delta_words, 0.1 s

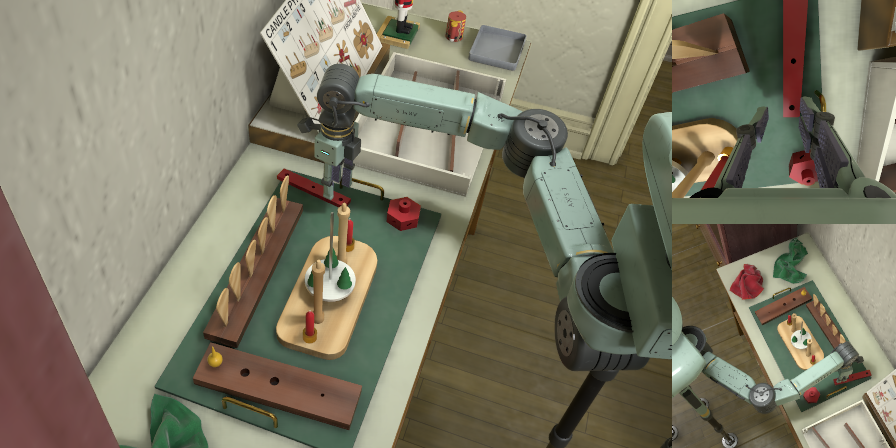R 27 1056 1053, 0 100 0, 52 0 85, 40. Base. Camera 1910, 2 75 66, 100 -3 0

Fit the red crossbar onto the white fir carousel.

R left 2 away 2 B500500500
